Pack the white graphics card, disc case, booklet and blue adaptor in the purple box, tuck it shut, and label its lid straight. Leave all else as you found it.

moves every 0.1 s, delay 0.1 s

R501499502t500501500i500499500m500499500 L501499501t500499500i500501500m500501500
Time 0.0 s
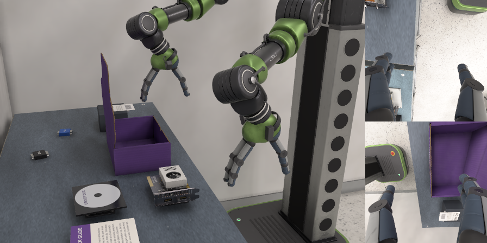C521 R481602564500600500405500469126t500425646i512574647m488574647e523522618 L540619458500600500595500531126t500575645i512426647m488426647e573534518

R493500509498504501500t500509500i500491500m500491500 L497499503498496502500t500495500i500505500m500505500
R480500522495511502500t500512500i500488500m500488500 L491499506494489506500
R468500536492519503500t500511500i500489500m500489500 L485497511491482510500t500495500i500505500m500505500
R462499546491524504500t500510499i500490499m500490499 L481495515489477512500t500495500i500504500m500504500
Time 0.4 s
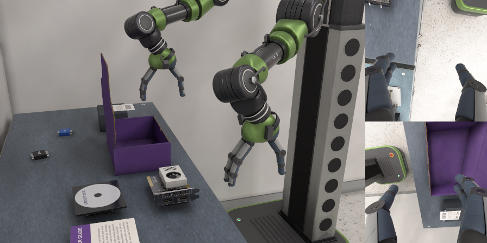C521 R476603568498600496402498478109t500436646i512562647m488562647e523526623 L538619458496600495592506540122t500570646i512431647m488431647e574536521

R460497554490526504500t500511500i500489500m500489500 L481492519489473514500t500497501i500502501m500502501
R461494560489528505500t500511500i500489500m500489500 L482489522491470515500t500488503i500509502m500509502
R463491566488530505500t500511500i500489500m500489500 L484485526493468516500t500497501i500503501m500503501
R467488571488531506500t500506500i500495500m500495500 L486480530495466516500t500489501i500508501m500508501
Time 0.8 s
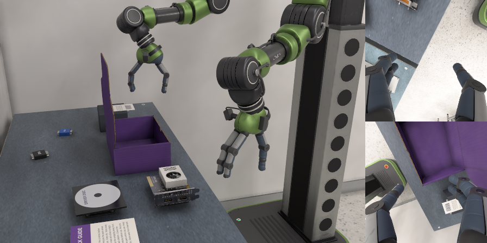C521 R464602584492599487400493505088t500447646i512552647m488552647e524532635 L532617464485597482575523561110t500563647i512436648m488436648e579541528

R472484576488532506500t500502500 L489475537497465516500t500505498i500496499m500496499
R478480580487532507500t500505500i500496500m500496500 L492469544500463516500t500498500i500502500m500502500
R486476582487533507500t500514499i500489500m500489500 L497464552504462516500t500507498i500496498m500496498
R493472583487533508500t500504500i500497500m500497500 L501459559508462516500
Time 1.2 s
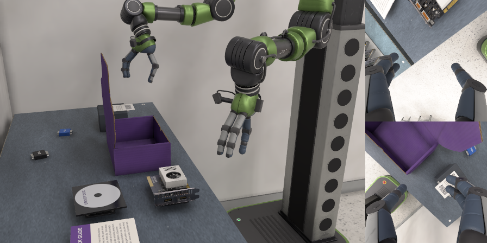C521 R454596608479595478409490541077t500453646i512547647m488547647e531540651 L528609475478593471540536584107t500562647i512438648m488438648e588546541

R501467583487533508500t500498500i500501500m500501500 L506455565512464515500
R508463581488532508500 L510452568515467513500
R516459578488532508500 L513451569517471511500i500499500m500499500
R523456574488531509500 L516451570518475509500
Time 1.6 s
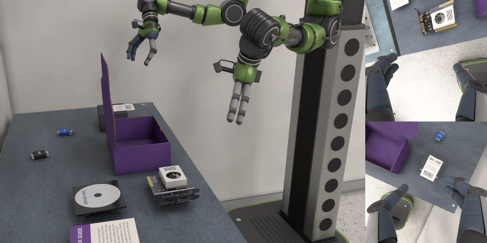C521 R453586634463589475432492572074t500454646i512545647m488545647e546547663 L529594496474593473498528596113t500566646i512435646m488435646e600550555

R530452569488530510500 L518451569519479507500
R535449564488530510500 L521451568520482506500
R531457548491524508500 L518461554517487504500
R521473528 L512476534
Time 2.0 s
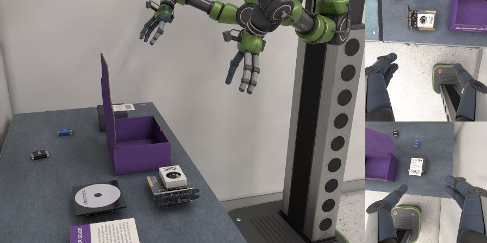C521 R462570657446581479461498592075t500453646i512545647m488545647e564550666 L534578519472595485473507596114t500566645i512435646m488435646e612549567

R509488511498506502500
hold
hold
hold
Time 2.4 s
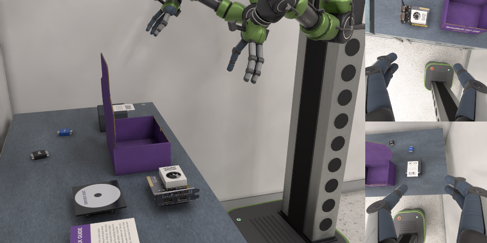C521 R465565662442579481469500595075t500453646i512545647m488545647e570550665 L536574525471595490469500595114t500566645i512435647m488435647e615549571

B501500500
B507502499
B518505498
B531509496
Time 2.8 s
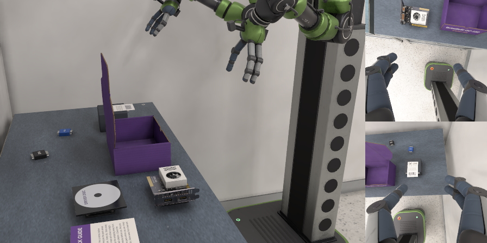C521 R465565662441579481469500595075t500453646i512545647m488545647e569550664 L535574524471595490469500595114t500566645i512435647m488435647e615549571

B542512495
B550515494
B555516494
B557517494
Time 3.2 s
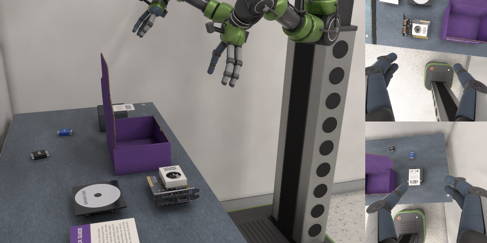C521 R449565653441579482470500596075t500453646i512545647m488545647e556550656 L518574515471595491471500596114t500566645i512435647m488435647e600549561

B556516494
B552515494
B545513494
B536510496
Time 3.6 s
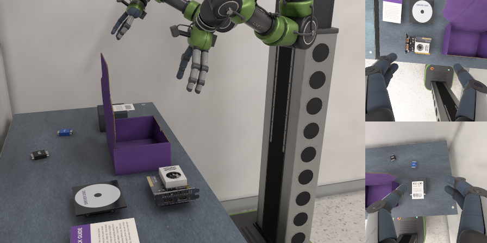C521 R428565641441579483472500596075t500453646i512545647m488545647e534550641 L494574501471595492472500596114t500566645i512435647m488435647e575548546

B525507497
B513503499
hold
hold
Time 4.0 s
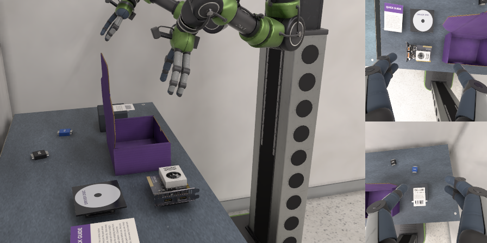C521 R422565638441579484473500596075t500453646i512545647m488545647e528550637 L487574498471595492473500596114t500566645i512435647m488435647e569548542

R503499502
hold
hold
hold
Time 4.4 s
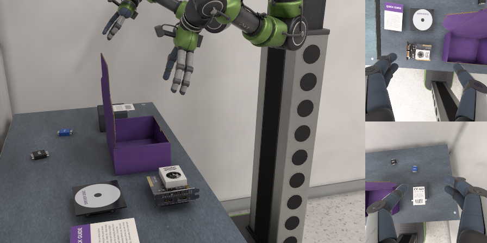C521 R424565639441579483473500596075t500453646i512545647m488545647e528550637 L489574499470595491473500596114t500566645i512435647m488435647e569548542

hold
hold
hold
hold
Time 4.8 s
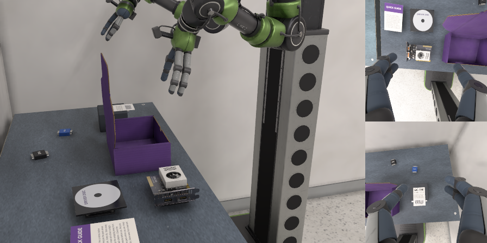C521 R423565639441579484473500596075t500453646i512545647m488545647e528550637 L488574498471595492473500596114t500566645i512435647m488435647e569549542

hold
hold
hold
R501501500 L501501500
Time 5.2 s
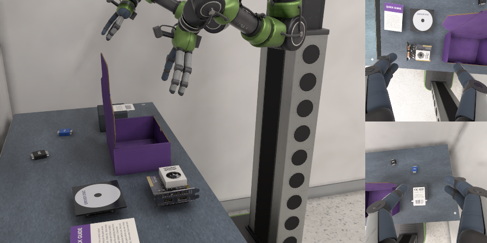C521 R423565639441579484473500596075t500453646i512545647m488545647e528550637 L488574499471595492473500596114t500566645i512435647m488435647e569549542

R502505500e500506500 L502506500e500506500
R502512501e500513500 L502512500e500513500
R502520500e500521500 L502520500e500521500
R501526500e500525500 L501526500e500525500
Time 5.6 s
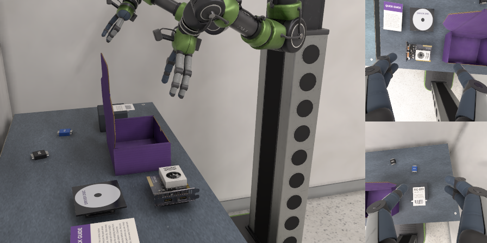C521 R423568639441579484473500596075t500453646i512545647m488545647e528551637 L488577499471595492473500596114t500566645i512435647m488435647e569550542

R501532500e502527499 L501532500e501527501
R501532500e502528499 L501533500e502527501
R501530500e501528500 L501531501e501527501
R501528500e500528500 L501528501e501528500
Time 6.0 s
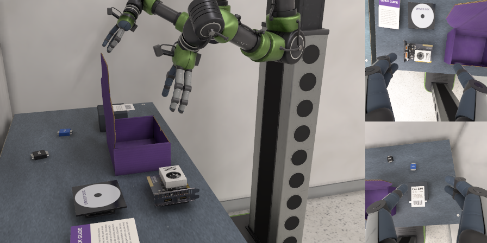C521 R423578639441579484473500596075t500453646i512545647m488545647e528560637 L488587498471595492473500596114t500566645i512435647m488435647e569558542

R501527500e500528500 L501527501e500528500
R501526500e500528500 L501526500e500528500
R501526500e500528500 L501526500e500528500
R501527500e500528500 L501527500e500528500
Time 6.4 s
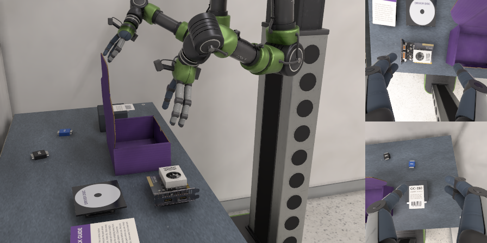C521 R423587639441579484473500596075t500453646i512545647m488545647e528569637 L488596499471595492473500596114t500566645i512435647m488435647e570567542

R501527501e500528500 L501528500e500528500
R501526501e500528500 L501526500e500528500
R501527501e500528500 L501527500e500528500
R501526500e500528500 L501526500e500528500
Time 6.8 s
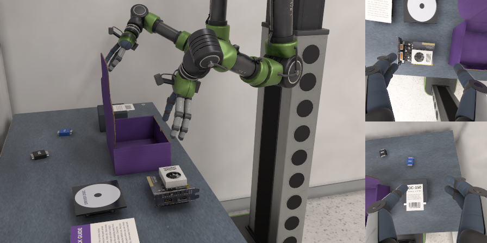C521 R423597639441579484473500596075t500453646i512545647m488545647e528580637 L488606499471595492473500596114t500566645i512435647m488435647e570579542

R501527500e500528500 L501527500e500528500
R501527500e500528500 L501527500e500528500
R501526500e500528500 L501527500e500528500
R501526500e500528500 L501526500e500528500
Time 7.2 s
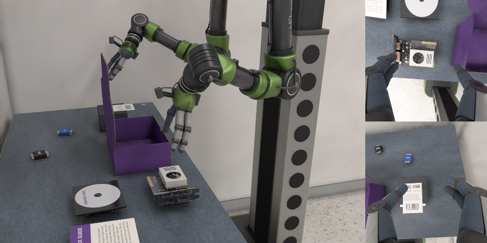C521 R423605639441579484473500596075t500453646i512545647m488545647e528587637 L488614499471595492473500596114t500566645i512435647m488435647e570585542

R501523500e499528500 L501523500e499528499
R501518500e498525501 L501518500e499525499
R501511500e498517501 L501511500e499517499
hold
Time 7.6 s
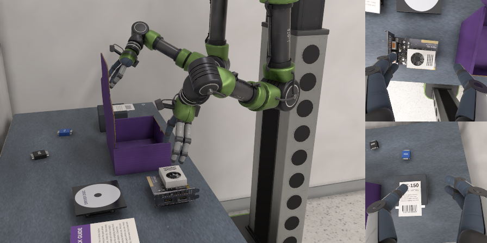C521 R423613639441579484473500596075t500453646i512545647m488545647e528596637 L488621499471595492473500596114t500566645i512435647m488435647e569595542

hold
hold
L502503500t500499500i500501500m500501500
L502515495t500495500i500505500m500505500
L503528491
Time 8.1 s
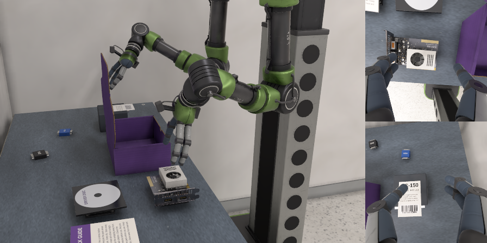C521 R423613639441579484473500596075t500453646i512545647m488545647e528598637 L488623498471595492473500596112t500565646i512436647m488436647e569597542

L503537489500499500500t500495500i500505500m500505500
L503538491t500495500i500505500m500505500
L502534495t500495500i500505500m500505500
L502530498t500495500i500505500m500505500
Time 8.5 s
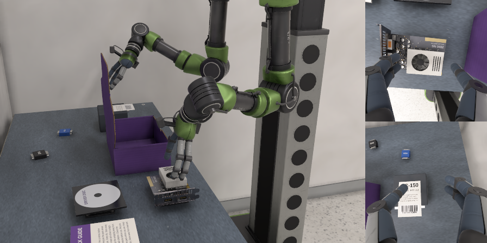C521 R423613639441579484473500596075t500453646i512545647m488545647e528598637 L489634495471595492472500596101t500559646i512441646m488441646e569596543

L501520500t500495500i500505500m500505500
Lt500495500i500506500m500506500
L501503500t500495500i500506500m500506500
Lt500495500i500506500m500506500
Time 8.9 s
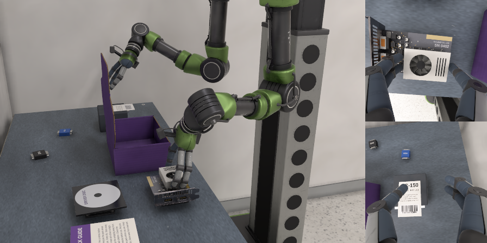C521 R423613639441579484473500596075t500453646i512545647m488545647e528598637 L489640495471595491472501596090t500553645i512447646m488445646e570596544

Lt500495500i500506500m500507501
R501499500 Lt500501500i500506500
L501501501501500501500t500501500i500501500m500507501
hold
Lt500499500
hold
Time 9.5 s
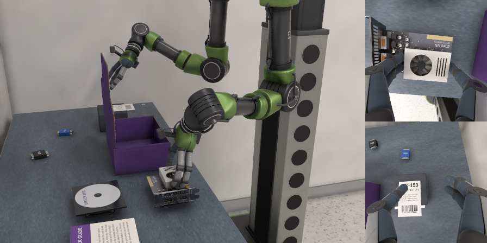C521 R423613639441579484473500596075t500453646i512545647m488545647e528598637 L489640495470595490472501596087t500553645i512451646m488446646e571596544

hold
L500491500i500502500m500503501
L499479500t500492500i500507500m500508501
L497461500t500485500i500512500m500511501
L494449504t500481499i500515500m500513500
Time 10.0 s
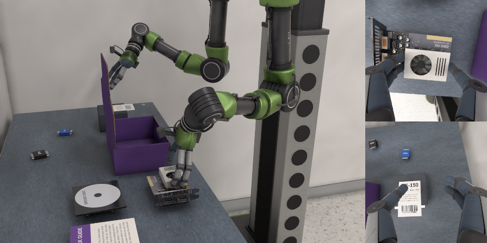C521 R423613639441579484473500596075t500453646i512545647m488545647e528598637 L489638495470595491472500596084t500552645i512452646m488450647e570596544

L488451518t500482498i500515499m500515499
L482462535t500483497i500515498m500516498
L477477551t500499501i500502500m500502500
L474489561t500498502i500504501m500504501
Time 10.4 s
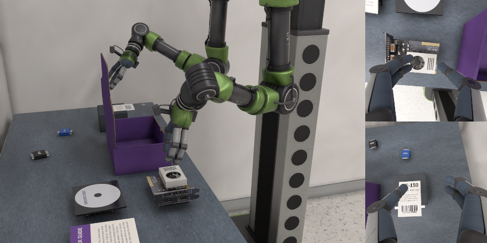C521 R423613639441579484473500596075t500453646i512545647m488545647e528598637 L484622501470595491472500596042t500528643i512471645m488468646e570597540

L474496565t500499502i500503501m500504501
L473499566i500504501m500505500
L474500567t500495500i500504500m500505500
L473500567t500495500i500504500m500505500
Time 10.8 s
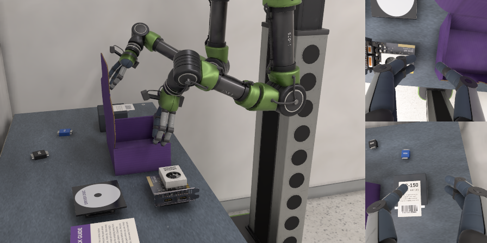C521 R423613639441579484473500596075t500453646i512545647m488545647e528598637 L476620519471595491472501596039t500528645i512473646m488470647e573596537

L473500567500501501500t500495500i500505500m500505500
L473500567t500495500i500505500m500505500
L473500567t500495500i500505500m500505500
L474500563t500495500i500505500m500505500
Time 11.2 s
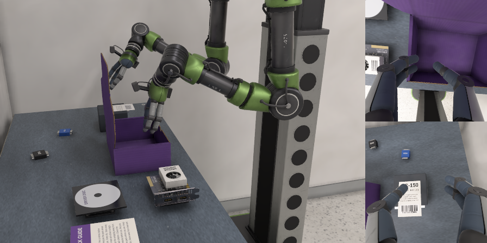C521 R423613639441579484473500596075t500453646i512545647m488545647e528598637 L467620541471595490472501596029t500522645i512478646m488475647e569597531

L482500546t500495500i500505500m500505500
Lt500495500i500505500m500505500
Lt500495500i500505500m500505500
L500499502t500495500i500505500m500505500
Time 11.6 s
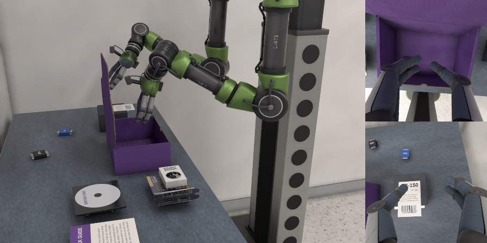C521 R423613639441579484473500596075t500453646i512545647m488545647e528598637 L460620557470595490472501596017t500516645i512483646m488481647e561598531

Lt500495500i500505500m500505500
Lt500495500i500505500m500505500
Lt500495500i500505500m500505500
Lt500495500i500505500m500505500
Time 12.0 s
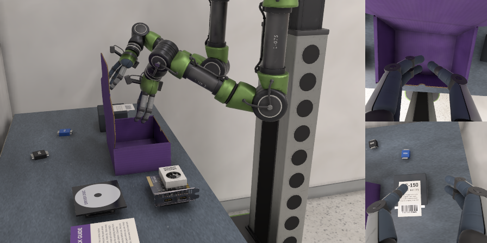C521 R423613639441579484473500596075t500453646i512545647m488545647e528598637 L460620558470595491473501596006t500511645i512489647m488486647e560598531

Lt500501500i500499500m500501500
Lt500513500i500489500m500491500
Lt500519500i500485500m500488500
Lt500523500i500479500m500481500
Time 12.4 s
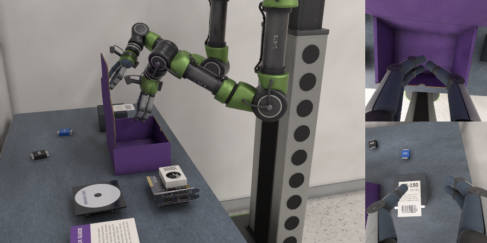C521 R423613639441579484473500596075t500453646i512545647m488545647e528598637 L460620558470595491473501596004t500510646i512490647m488489647e560598531

Lt500524501i500476501m500477501
Lt500528500i500469500m500470500
Lt500528500i500474501m500473501
Lt500532499i500467499m500468499
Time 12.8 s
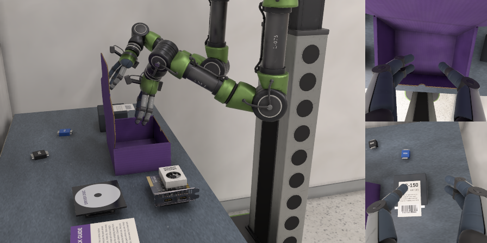C521 R423613639441579484473500596075t500453646i512545647m488545647e528598637 L460620558470595491473501596058t500539647i512463648m488464648e560598531

Lt500526499i500473499m500472499
hold
Li500490499m500490499
L504500493t500495500i500504500m500504500
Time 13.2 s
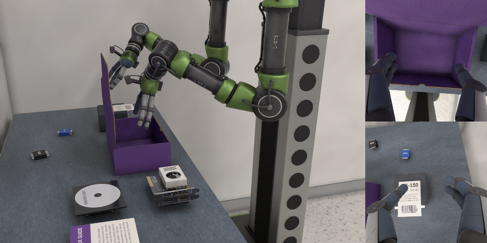C521 R423613639441579484473500596075t500453646i512545647m488545647e528598637 L460620558470595491473501596126t500573646i512428647m488428647e560598531

L512500475t500495500i500505500m500504500
L521501455t500495500m500504500
L527501441t500496499i500503499m500503499
L530501436t500497500i500504500m500504500
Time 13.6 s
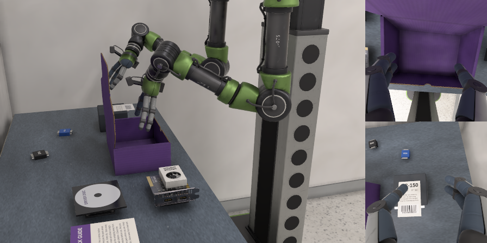C521 R423613639441579483473500596075t500453646i512545647m488545647e528598637 L462620552470595491473501596119t500568646i512432647m488432647e564598530

L531500436500499500500t500499500i500501500m500499500
L531501436t500494501i500504501m500504501
L530501436t500499500i500501500m500501500
L530501435
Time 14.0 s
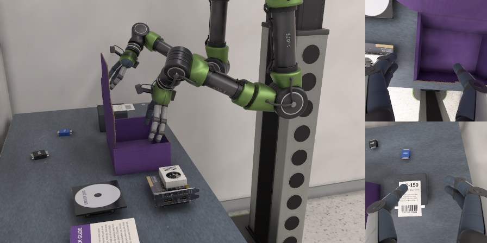C521 R423613639441579484473500596075t500453646i512545647m488545647e528598637 L472621531470595492472500596114t500565646i512435647m488434647e574596534

L530501435m500500499
L530501435499499500500t500502500
L530501435498497501500
L528501441497496501500
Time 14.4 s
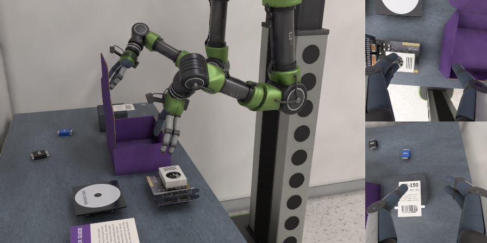C521 R423613639441579484473500596075t500453646i512545647m488545647e528598637 L482621510470595492472499596111t500564646i512436647m488436647e573596541

L520500460
L511500479
L504500493499499500500
hold
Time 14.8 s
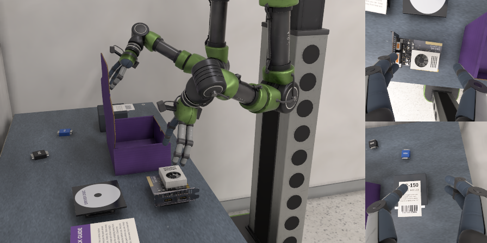C521 R423613639441579484473500596075t500453646i512545647m488545647e528598637 L489621495469594489469501595112t500565646i512436647m488436647e569597543

hold
L501515501501501499500t500499500i500501500m500502500
L501530501502503498500t500496500i500504500m500505500
L501540502m500505500
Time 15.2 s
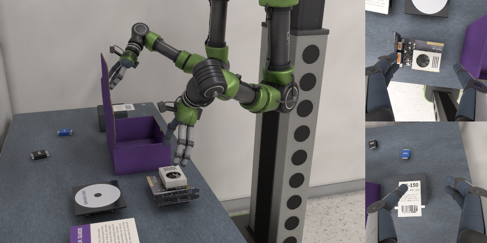C521 R423613639441579484473500596075t500453646i512545647m488545647e528598637 L489622495469594489469501595112t500565646i512436647m488436647e569596543

L501540501501503499500t500496500i500504500m500505500
L501536501t500496500i500504500m500505500
L501531500t500496500i500504500m500505500
L501520500500500500500t500496500i500504500m500505500
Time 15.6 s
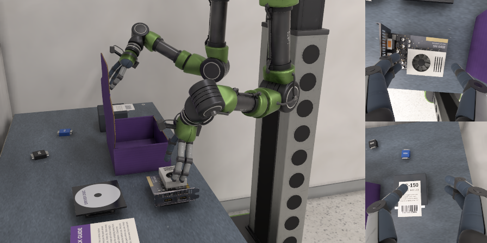C521 R423613639441579484473500596075t500453646i512545647m488545647e528598637 L489636495470595491472500596101t500560646i512441647m488443646e570596544

L501510500t500496500i500504500m500505500
Lt500496500i500504500m500506500
Lt500496500i500504500m500507501
Lt500496500i500505500m500507501
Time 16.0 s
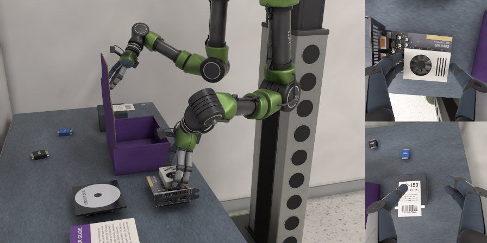C521 R423613639441579484473500596075t500453646i512545647m488545647e528598637 L489640495470595491472501596093t500556646i512445647m488445646e570596544

L501502501t500496500m500507501
Lt500496500i500505500m500507501
Lt500501500i500505500
Lt500501500i500505500
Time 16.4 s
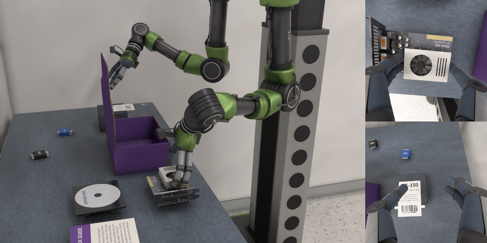C521 R423613639441579484473500596075t500453646i512545647m488545647e528598637 L489640495470595490472501596087t500553646i512451647m488446646e571596544

Lt500499500i500501500m500503501
Lt500490500i500506500m500509501
Lt500482499i500512500m500515501
Lt500478498i500517499m500520500
hold
Lt500478498i500521498m500517500
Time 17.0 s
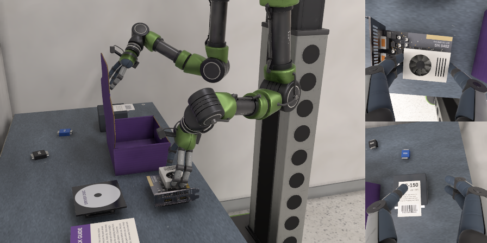C521 R423613639441579484473500596075t500453646i512545647m488545647e528598637 L489640495471595490472501596081t500549645i512451647m488450646e571596544

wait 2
L501495500
L500486500
L498471499
L497460498
